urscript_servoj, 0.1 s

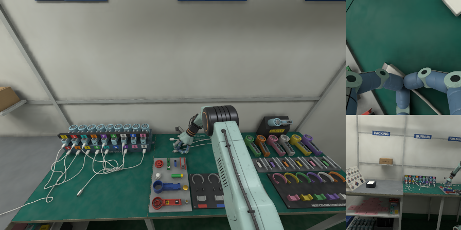R joints 25 56 72 -141 -61 -132, 553 -135 5, 8 52 -85, -12 -85 -52, 4, tips 0 -9 131, 9 4 132, -10 5 132. Torso joints 266. Base. Camera 50 169 731, 71 -38 -59, -47 -88 0
servoj([0.4348, 0.9827, 1.2583, -2.4551, -1.0583, -2.3024])
rq_move(248)
set_thumb([0.000, -0.009, 0.131])
set_index([0.009, 0.004, 0.132])
set_middle([-0.010, 0.005, 0.132])
set_torso([0.266])
set_base([0.000, 0.000, 0.0000])

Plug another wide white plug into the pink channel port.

servoj([0.4353, 0.9811, 1.2587, -2.4548, -1.0606, -2.3024])
rq_move(255)
set_thumb([0.000, -0.007, 0.131])
set_index([0.005, 0.003, 0.129])
set_middle([-0.005, 0.002, 0.129])
set_base([0.000, 0.000, -0.0001])
